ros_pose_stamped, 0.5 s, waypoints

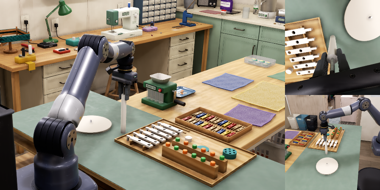R 628 242 179, -1 0 -100, -11 99 0, 23. Base. Camera -696 -1015 869, 71 61 -35, 66 -75 4
pose: {position: {x: 0.6284, y: 0.2417, z: 0.1794}, orientation: {x: 0.054, y: -0.999, z: 0.001, w: 0.005}}
gripper: {position: 0.0232}
base: {forward: 0.0000, left: 0.0000, turn_left: 0.000}

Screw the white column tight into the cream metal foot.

pose: {position: {x: 0.6251, y: 0.2454, z: 0.2094}, orientation: {x: 0.054, y: -0.999, z: -0.002, w: 0.005}}
gripper: {position: 0.0002}
base: {forward: -0.0001, left: 0.0004, turn_left: 0.000}
